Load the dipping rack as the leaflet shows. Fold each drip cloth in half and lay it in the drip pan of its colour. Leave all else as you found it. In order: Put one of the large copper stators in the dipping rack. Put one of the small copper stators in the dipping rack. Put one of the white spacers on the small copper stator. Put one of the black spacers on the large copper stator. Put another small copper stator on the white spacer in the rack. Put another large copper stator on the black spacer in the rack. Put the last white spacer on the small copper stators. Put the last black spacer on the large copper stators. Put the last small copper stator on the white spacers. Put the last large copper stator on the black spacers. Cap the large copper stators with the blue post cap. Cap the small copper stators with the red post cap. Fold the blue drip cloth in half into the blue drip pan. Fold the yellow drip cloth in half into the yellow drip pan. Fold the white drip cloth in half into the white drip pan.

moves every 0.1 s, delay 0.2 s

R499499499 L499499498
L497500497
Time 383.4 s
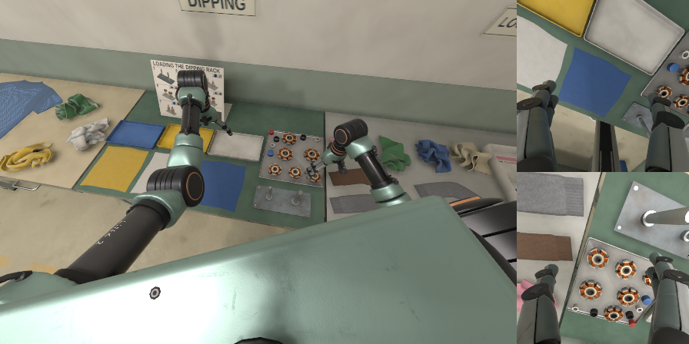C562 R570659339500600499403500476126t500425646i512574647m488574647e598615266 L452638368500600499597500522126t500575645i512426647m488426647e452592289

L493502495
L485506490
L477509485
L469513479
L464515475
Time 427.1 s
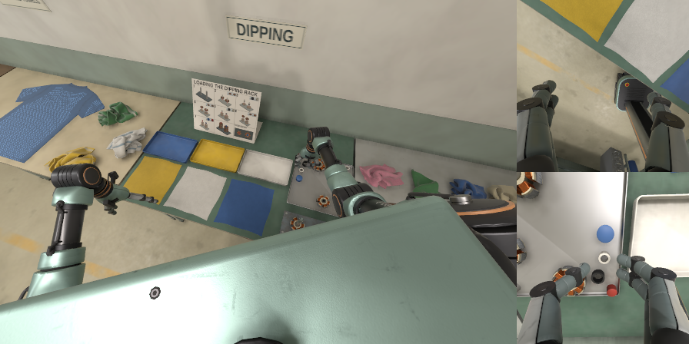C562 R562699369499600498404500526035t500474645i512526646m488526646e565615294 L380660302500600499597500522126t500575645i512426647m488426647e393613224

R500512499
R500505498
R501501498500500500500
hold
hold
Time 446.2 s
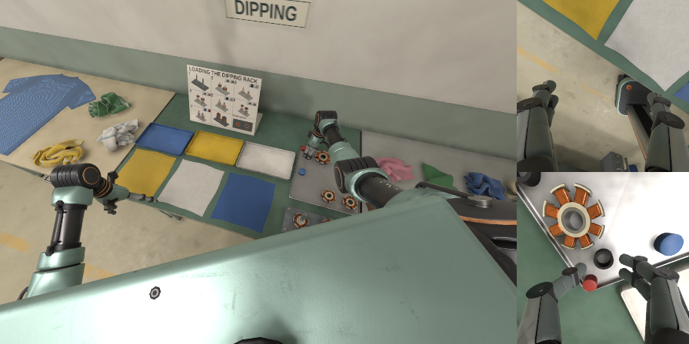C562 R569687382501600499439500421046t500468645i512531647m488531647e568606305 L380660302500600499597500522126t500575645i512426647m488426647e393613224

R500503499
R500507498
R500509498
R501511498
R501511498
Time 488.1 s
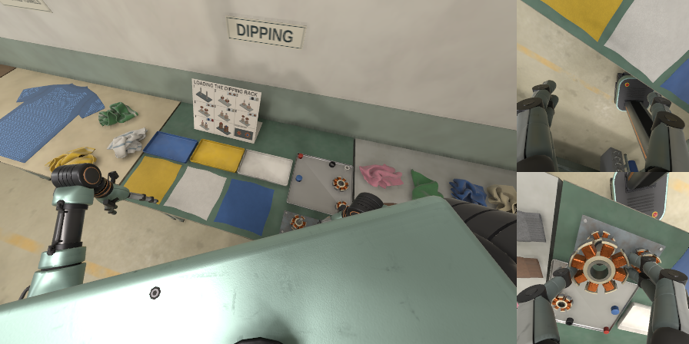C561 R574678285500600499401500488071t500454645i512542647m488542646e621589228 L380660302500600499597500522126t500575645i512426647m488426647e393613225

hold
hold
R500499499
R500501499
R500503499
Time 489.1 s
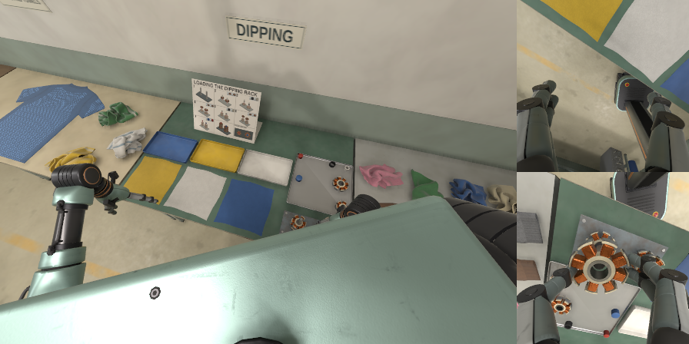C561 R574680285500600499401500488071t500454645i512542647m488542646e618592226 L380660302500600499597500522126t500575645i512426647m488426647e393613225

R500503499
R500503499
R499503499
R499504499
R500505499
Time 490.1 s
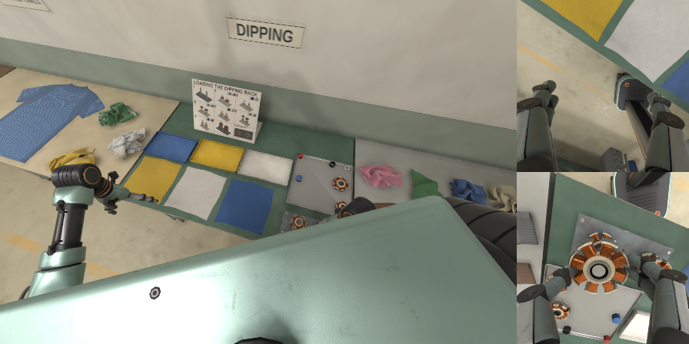C561 R574686285500600499401500488070t500454645i512542647m488542646e612598222 L380660302500600499597500522126t500575645i512426647m488426647e393613225

R499504499
R499505499
R499505499
R499504499
R499504499
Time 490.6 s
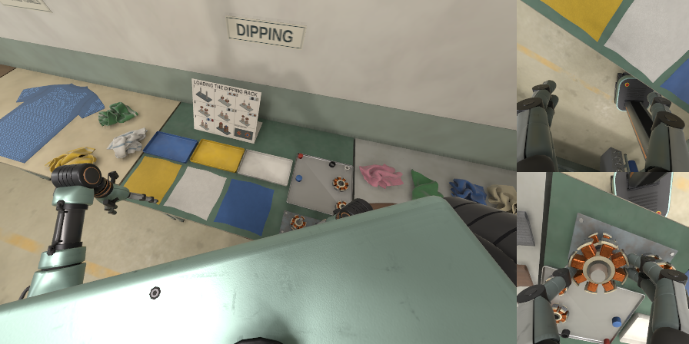C561 R574689285500600499401500488070t500454645i512541646m488541646e609600220 L380660302500600499597500522126t500575645i512426647m488426647e393613225

R499504499501500500500
R499504499
R499504499
R499505499
R499505499
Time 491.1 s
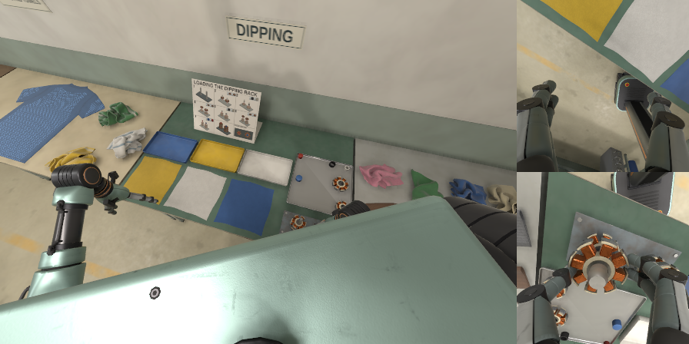C561 R574692285500600500401500488070t500454645i512541646m488541646e606602219 L380660302500600499597500522126t500575645i512426647m488426647e393613225

R499505499
R499504499
R499504499
R499504499
R499505499
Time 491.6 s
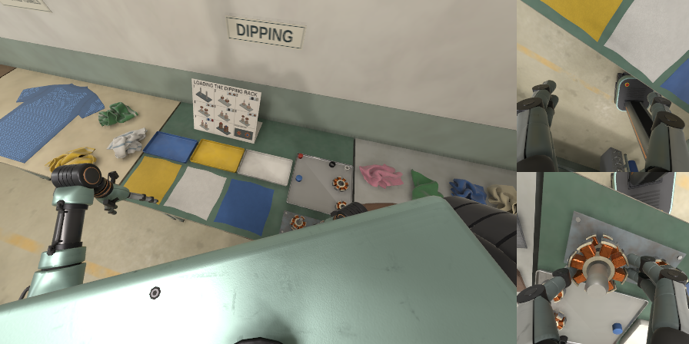C561 R574695285500600500401500488070t500454645i512541646m488541646e604604218 L380660302500600499597500522126t500575645i512426647m488426647e393613225

R499505499
R499504499
R499504499
R499504499
R499504499
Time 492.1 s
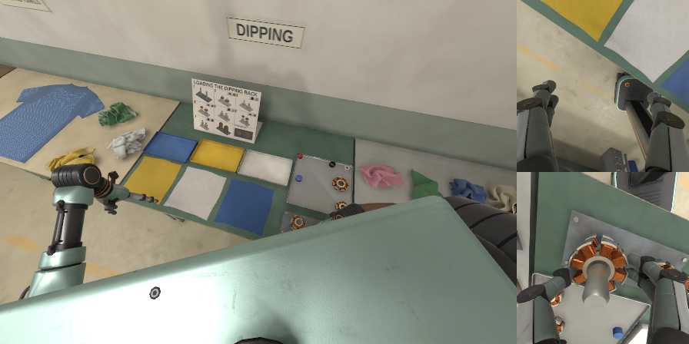C561 R574698285500600500401500488070t500454645i512541646m488541646e601606218 L380660302500600499597500522126t500575645i512426647m488426647e393613225

R500498499
hold
hold
hold
hold
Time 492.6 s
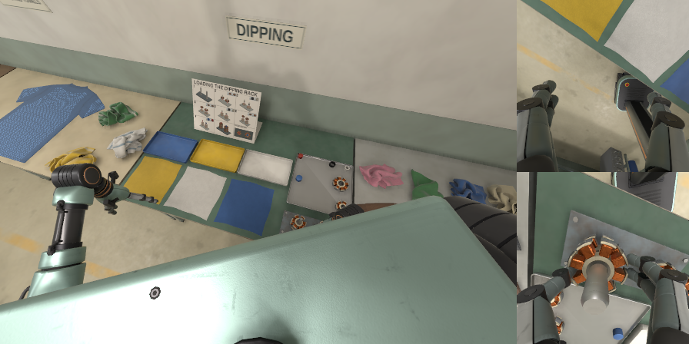C561 R574699285500600500401500488070t500453645i512541646m488541646e601606218 L380660302500600499597500522126t500575645i512426647m488426647e393613225

hold
R500499499t500524497i500484498m500483498
Rt500517499i500491499m500490499
Rt500502501i500504501m500503501
Rt500492501i500513501m500513501
Rt500491500i500514500m500514500
Rt500490499
Rt500491499i500505499m500505499
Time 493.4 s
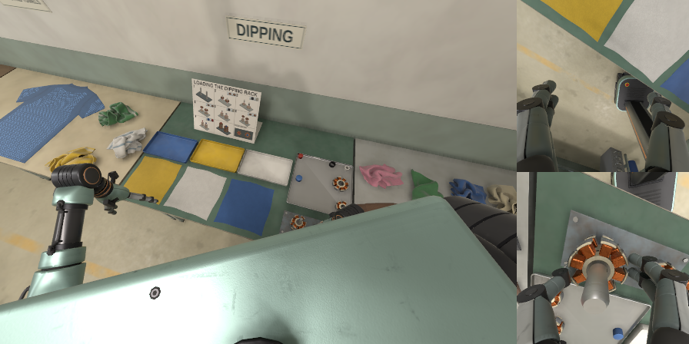C561 R574698285500600500401500488083t500450646i512550647m488550647e601606218 L380660302500600499597500522126t500575645i512426647m488426647e393613225

R502496499t500491499i500501500
R503491499t500491499
R504482499t500490499
R503472499
R502463499t500501500
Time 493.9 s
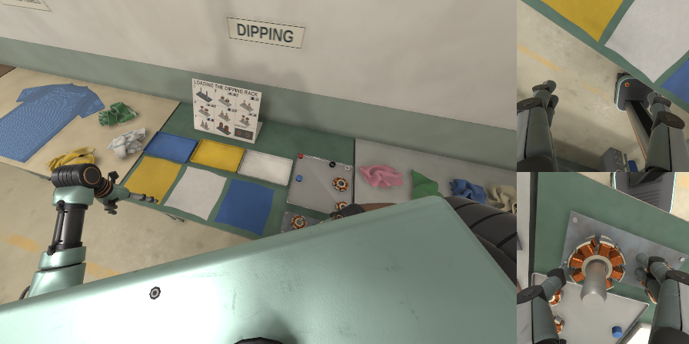C561 R574695285500600500401500488097t500441645i512555647m488555647e604604218 L380660302500600499597500522126t500575645i512426647m488426647e393613225

R503458499t500505501
R506462507t500511501i500496500m500496500
R509469515t500506501i500498500m500497500
R514479525t500504500i500495500m500495500
R519489532t500501500m500496500
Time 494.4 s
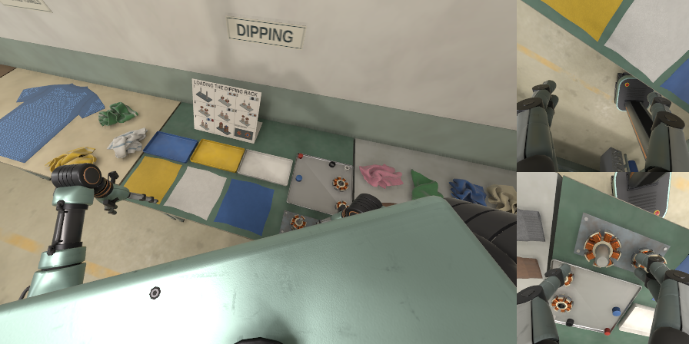C561 R576676288500600500401500488088t500447646i512552647m488553646e625585234 L380660302500600499597500522126t500575645i512426647m488426647e393613225

R523496539t500503500i500495500m500495500
R523499541t500502500i500495500m500495500
R524499542500500500500t500509500i500495500m500495500
R525499541i500495500m500495500
R525499540t500510500i500495500m500495500
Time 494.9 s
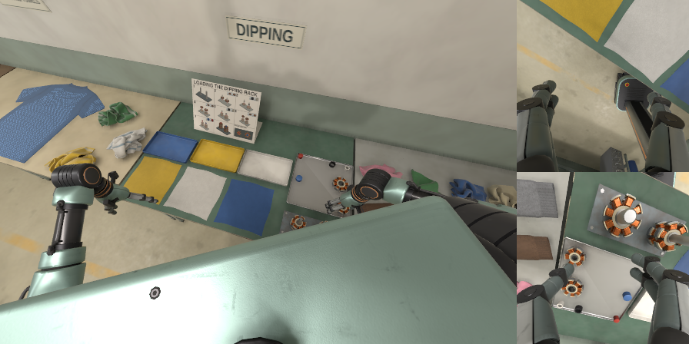C562 R587674307500600499401500488079t500450646i512546647m488547646e631576253 L380660302500600499597500522126t500575645i512426647m488426647e393613224

R524499540i500495500m500495500
R523499541t500507500i500495500m500495500
R523499541t500504500i500495500m500495500
R524499541t500505500i500494500m500494500
R524498541t500505500i500495500
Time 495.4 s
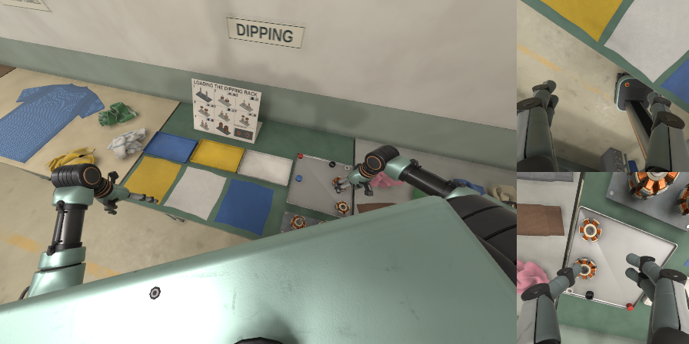C561 R600674329499600499401499488061t500462646i512540647m488540646e625588258 L380660302500600499597500522126t500575645i512426647m488426647e393613224

R524498540t500505500i500489500m500489500
R525498539t500505500i500495500m500495500
R526498540t500505500i500495500m500495500
R525499539t500505500i500495500m500495500
R525500539t500506498i500494499m500495499
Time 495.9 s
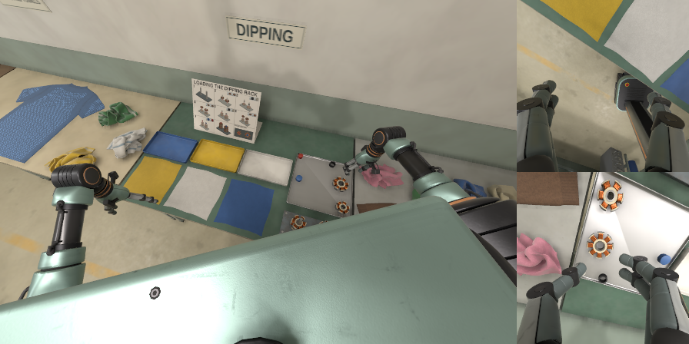C561 R613673350499600499401499488045t500469646i512531647m488531647e614600272 L380660302500600499597500522126t500575645i512426647m488426647e393613224

R525499539t500502500i500497500m500497500
R523498537t500507498i500496499m500496499
R519498532t500499500i500500501m500499500
R514499522t500499500i500501500
R510499513t500497501i500501500m500501501
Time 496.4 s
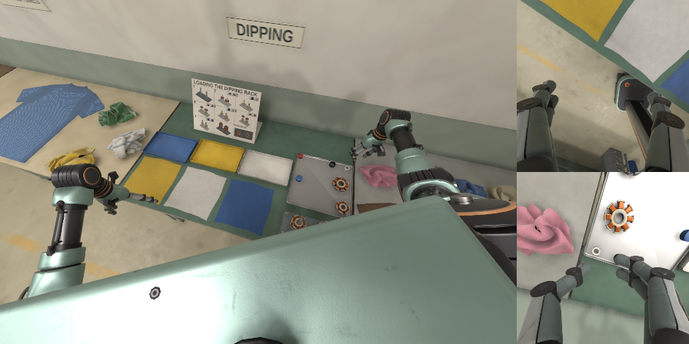C562 R625673370498600499401498488033t500475644i512525646m488526646e601598296 L380660302500600499597500522126t500575645i512426647m488426647e393613224

R506498506
hold
hold
hold
hold
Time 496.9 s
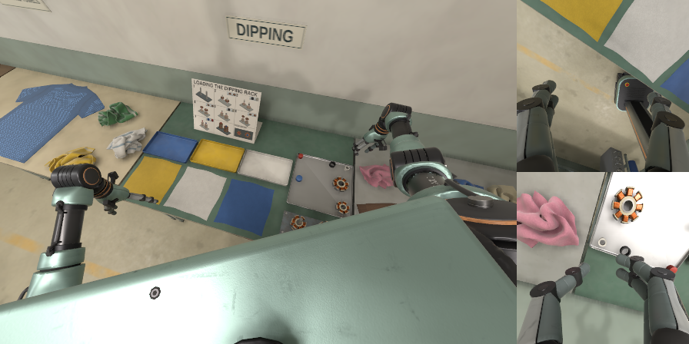C562 R628673374500600499401499488037t500472645i512526646m488527647e597593303 L380660302500600499597500522126t500575645i512426647m488426647e392613224

R500501499 L500501499
R500505499e498504503 L500506499e501507502
R500512499e499513502 L500513499e501515502
R500519498e499519502 L500519499e500521502
R500524498e497519504 L500524499e502523501
R499524499e497519505 L500525499e502523501
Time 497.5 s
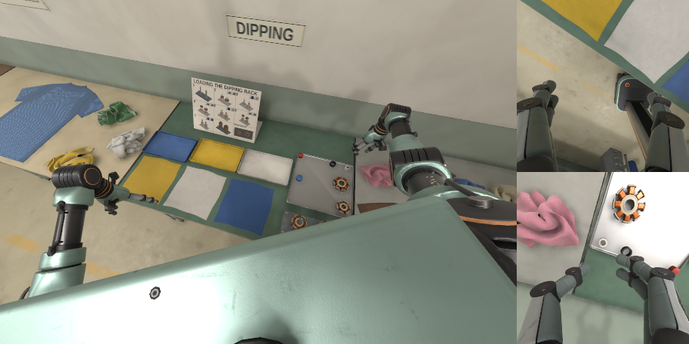C562 R628674374500600499401500488037t500472645i512526646m488527647e597594303 L380661302500600499597500522126t500575645i512426647m488426647e393615224

R499522499e497519504 L500523499e502522501
R500519498e499519502 L499519499e500521501
R500519498e499520502 L500520498e500521501
R500518499e499520502 L500519499e500521501
R499519499e499520502 L500519499e501521502
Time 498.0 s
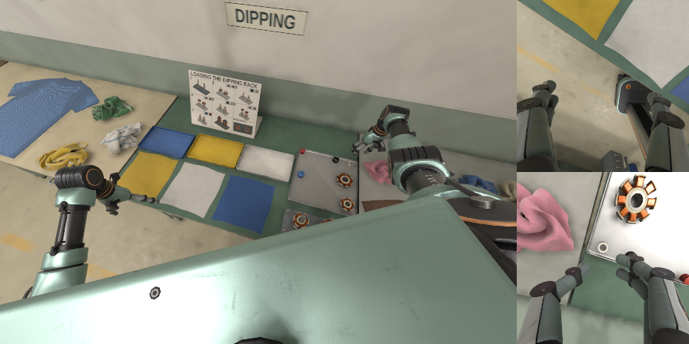C562 R628675374500600499401500488037t500472645i512526646m488527647e596594304 L380662302500600499597500522126t500575645i512426647m488426647e393615224

R499518499e499520501 L500519499e500521502
R500518498e499520501 L500520499e500521501
R500518498e500520501 L500519499e500521501
R500518498e499519502 L500518499e500521502
R500517498e500520501 L499517499e499520502
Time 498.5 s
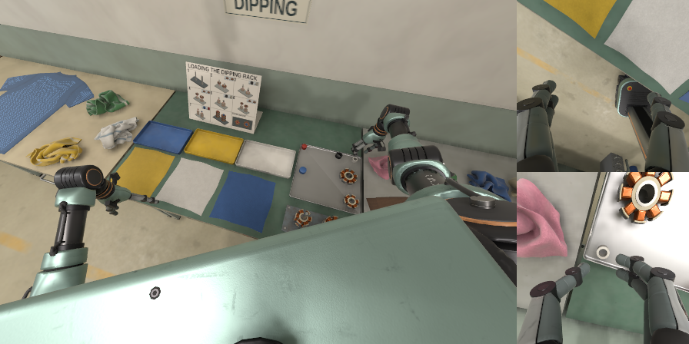C562 R628675374500600499401500488037t500472645i512526646m488527647e596594304 L380662302500600499597500522126t500575645i512426647m488426647e393615224

R500513499e502521498 L499513499e498519502
Re502514498 L500507499e498512501
hold
R500498498
R499500498
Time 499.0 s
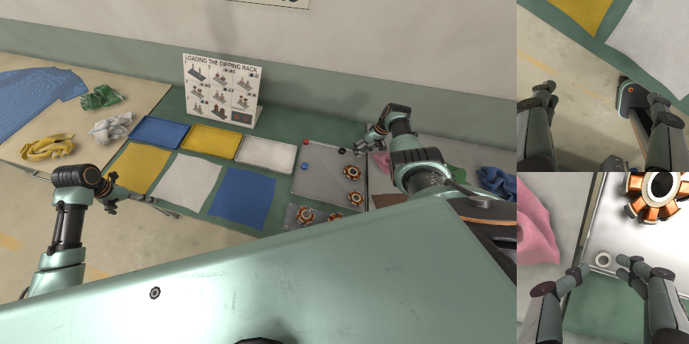C562 R628673374500600499401500488037t500472645i512526646m488527647e597593303 L380660302500600499597500522126t500575645i512426647m488426647e393613224

hold
hold
R499500498
R499502498
R499505497
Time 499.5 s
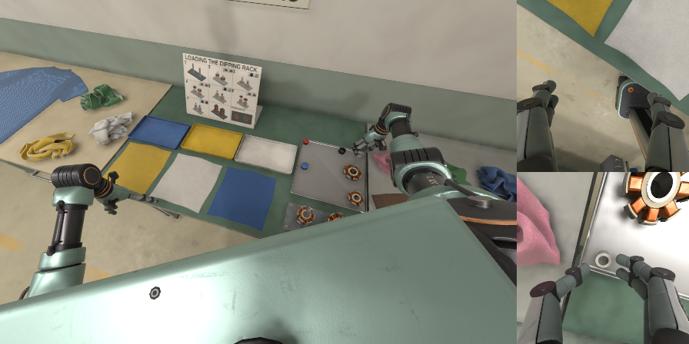C562 R628673374500600499401500488037t500472645i512526646m488527647e597594303 L380660302500600499597500522126t500575645i512426647m488426647e393613224

R498507497
R499509497
R499510499
R499508499
R499505499
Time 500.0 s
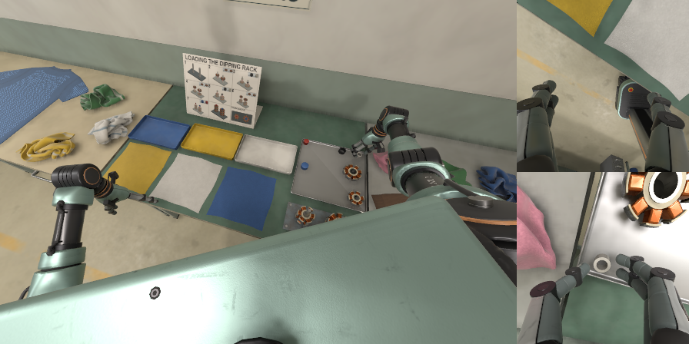C562 R627677373500600499401500488037t500472645i512526646m488527647e595593305 L380660302500600499597500522126t500575645i512426647m488426647e393613224

hold
hold
hold
R500499498t500502500i500498500m500497500
Rt500505500i500496500m500495500
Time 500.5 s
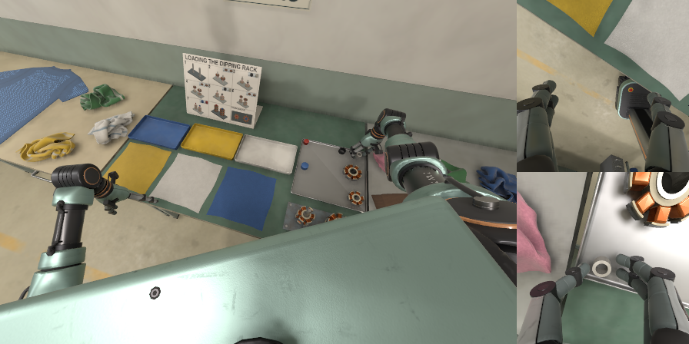C562 R627679373500600499401500488037t500472645i512526646m488527647e594592306 L380660302500600499597500522126t500575645i512426647m488426647e393613224

Rm500494500
Rt500505500i500496500m500495500
Rt500505500i500496500m500494500
Rt500505500i500496500m500494500
Rt500505500i500496500m500494500
Rt500505500i500496500m500497500
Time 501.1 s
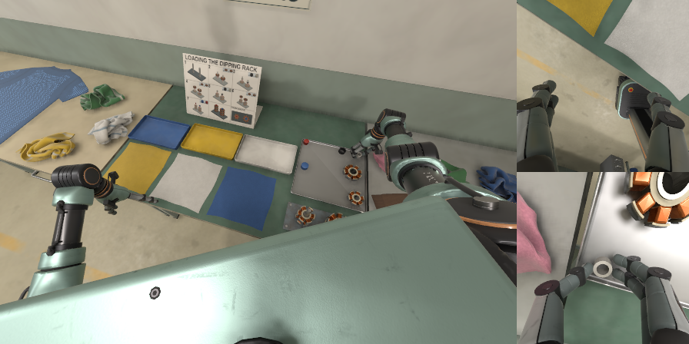C562 R627680373500600499401500488023t500480645i512521646m488519647e594592306 L380660302500600499597500522126t500575645i512426647m488426647e393613224

Rt500499500i500496500m500500499
Rt500501499i500501500m500498499
Rt500505498i500498499m500494498
Rt500510497i500496499m500492498
Rt500511497i500493498m500491498
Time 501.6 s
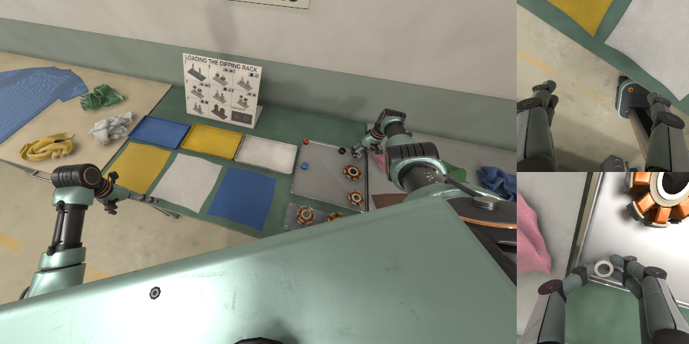C562 R627680373500600499401500488020t500481646i512518647m488518647e594592306 L380660302500600499597500522126t500575645i512426647m488426647e393613224

Rt500510496m500491497
hold
R500497499t500510496 L499498499
R500493499i500493498m500490497e499493502 L499494499e500495501
R500486498e499486502 L500487499e501488501
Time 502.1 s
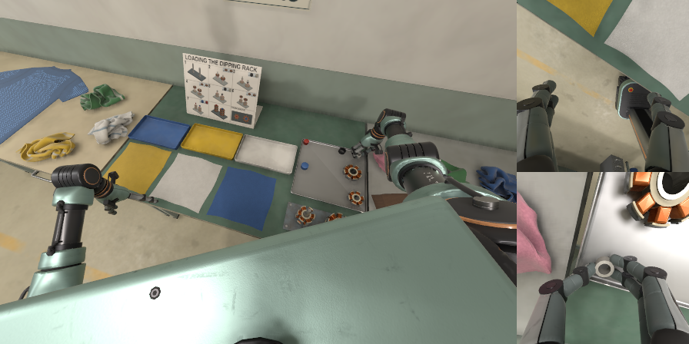C562 R627680373500600499401500488017t500483645i512518646m488517647e594592306 L380660302500600499597500522126t500575645i512426647m488426647e393613224

R499480498i500492497e498479502 L500480498e501481501
R499475497e500479499 L500475498e500478501
R499469498e503480496 L500470498e498476502
R500470498e502480497 L500472499e499477502
R500475498e500477501 L500476499e500478502
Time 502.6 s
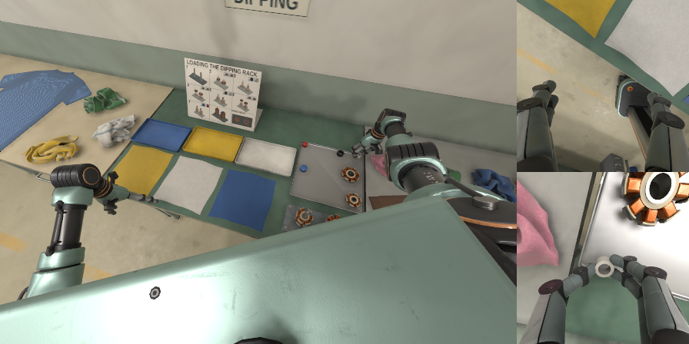C562 R627679373500600499401500488017t500483645i512517646m488517647e595592305 L380659302500600499597500522126t500575645i512426647m488426647e392612224

R499478499e498476503 L500478499e501479502
R499477499e499477502 L500477499e501479502
R499477498e499477502 L500478499e501479502
R500476498e499477501 L499477499e501478502
R499477498e498476502 L500478499e501479502
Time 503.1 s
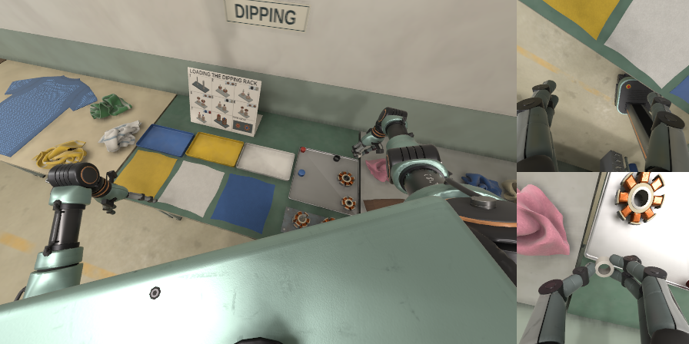C562 R627678373500600499401500488017t500483645i512517646m488517647e595592304 L380658301500600499597500522126t500575645i512426647m488426647e392611224

R500476498e499476502 L500476499e501478502
R499479498e497475504 L500480499e502479501
R500483499e495473508 L499484499e503481501
R499491498e495483507 L500492498
Re498494504
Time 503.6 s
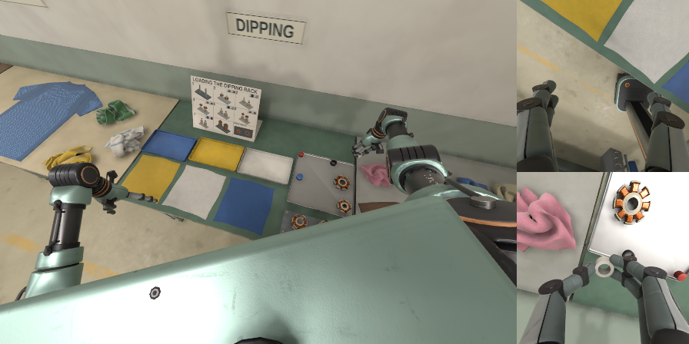C562 R627679373500600499401500488017t500483645i512517646m488517647e595591306 L380659302500600499597500522126t500575645i512426647m488426647e392612224

hold
R500498499
hold
hold
R498497497
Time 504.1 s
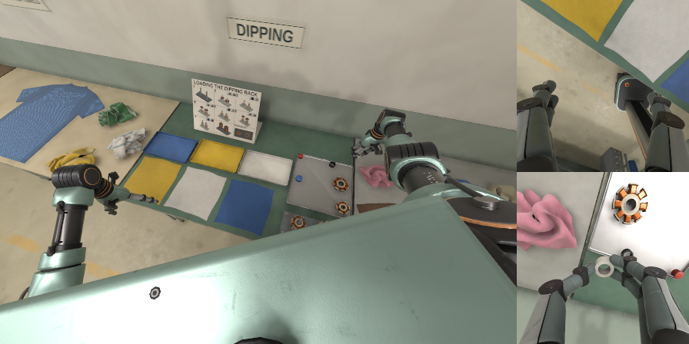C562 R627680373500600499401500488017t500483645i512517646m488517647e594592306 L380660301500600499597500522126t500575645i512426647m488426647e393613224

R495497494
R490497489
R485497483
R478497476500499500500
R473496472
R469496468500498501500
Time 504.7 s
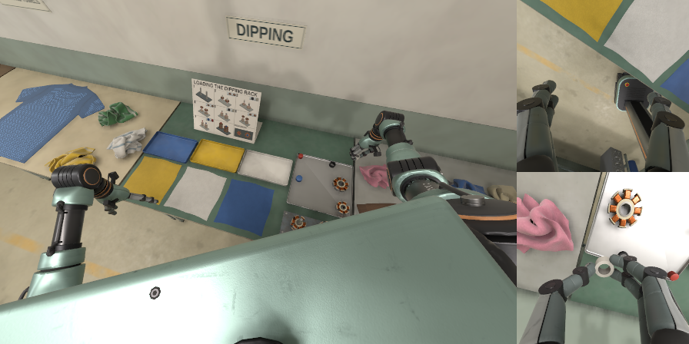C562 R623679369500600499401500488017t500483645i512517646m488517647e600601292 L380660301500600499597500522126t500575645i512426647m488426647e393613223

R467495466500498501500
R466495465500498501500
R464494465500498501500
R463494464500498501500
R464494465500498501500
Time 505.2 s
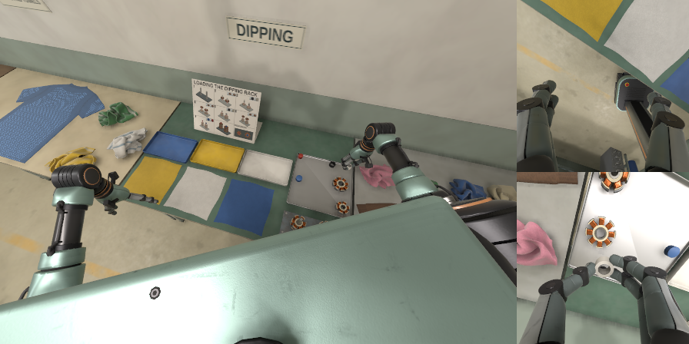C561 R606677352500600500401500485017t500483645i512517646m488516647e608606271 L380660302500600499597500522126t500575645i512426647m488426647e393613224

R464495465499498501500
R464497465499498500500
R465498466500498500500
R465497466500498501500
R464497465
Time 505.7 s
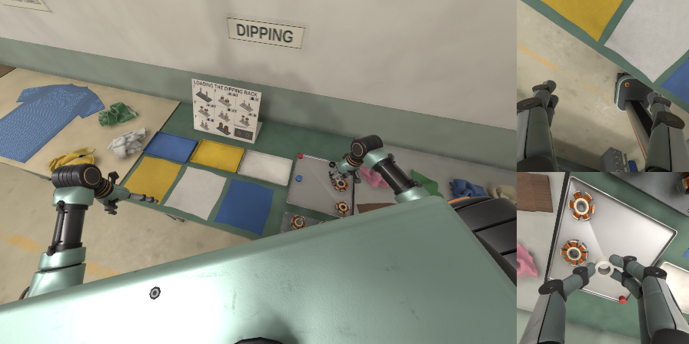C561 R587676335501600499402500482017t500483645i512517646m488516647e610607258 L380660302500600499597500522126t500575645i512426647m488426647e393613224

R466498466499499500500
R466498465500498500500
R465497465
R465497466500498501500
R465497464499498500500
